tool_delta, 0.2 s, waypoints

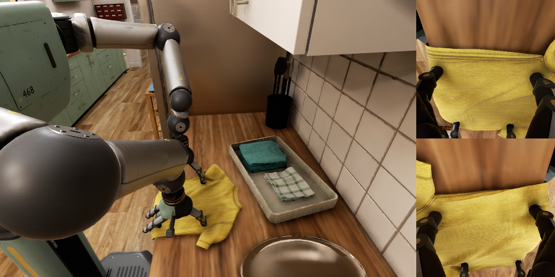R -111 597 433, -1 99 16, -100 -1 -2, 123, tips 0 -72 144, 23 103 129, 0 68 147, -23 103 129. L -118 597 618, -1 99 -16, 100 1 1, 122, tips 0 73 144, 23 -103 129, 0 -67 147, -23 -103 129. Base. Camera 1524, -2 55 84, 100 4 0

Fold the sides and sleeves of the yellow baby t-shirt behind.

R500495501500500500471t500515504i500494505m500483504r500494505 L500505501500500500501t500500500i500500500m500500500r500500500 B500500500
